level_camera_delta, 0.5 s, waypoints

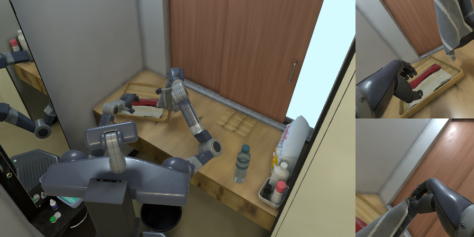R -44 1076 1365, -10 70 71, -6 -71 70, 0, tips 17 46 121, 22 59 126, 4 55 125, -13 51 122, -28 53 109. L -269 1286 1361, 25 89 37, -31 44 -85, 46, tips 15 -17 124, 21 -77 125, 4 -77 125, -13 -78 122, -28 -80 110. Base. Camera 2235, -1 72 70, 100 1 0

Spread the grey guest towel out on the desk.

R469476484505496499500t501515493i499484494m500494497r500500500l500500500 L500500500500500500501t500500500i500500500m500500500r500500500l500500500 B500500500
